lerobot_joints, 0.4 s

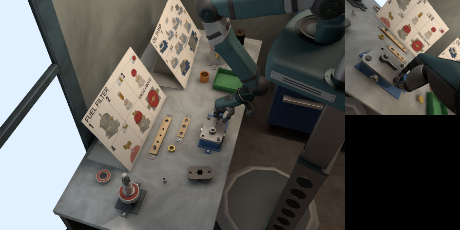R joints -15 98 122 -77 0, 291 78 75, 0 0 -100, 96 27 0, 6, tips 13 32 125, 15 62 125, 6 44 74. Torso joints 981. Camera -69 938 1207, 37 -52 -77, -83 -56 -2
{"j1.pos": -15.3, "j2.pos": 98.3, "j3.pos": 121.8, "j4.pos": -77.1, "j5.pos": -0.3, "grip.pos": 6, "thumb_x.pos": 13.2, "thumb_y.pos": 31.7, "thumb_z.pos": 124.6, "index_x.pos": 15.3, "index_y.pos": 61.6, "index_z.pos": 125.5, "middle_x.pos": 6.4, "middle_y.pos": 43.7, "middle_z.pos": 74.2, "t1.pos": 981.5}

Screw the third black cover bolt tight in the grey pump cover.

{"j1.pos": -20.1, "j2.pos": 99.2, "j3.pos": 122.4, "j4.pos": -78.5, "j5.pos": -0.4, "grip.pos": 6, "thumb_x.pos": 16.4, "thumb_y.pos": 33.1, "thumb_z.pos": 124.1, "index_x.pos": 15.7, "index_y.pos": 61.2, "index_z.pos": 125.0, "middle_x.pos": 5.9, "middle_y.pos": 43.7, "middle_z.pos": 74.2, "t1.pos": 981.4}
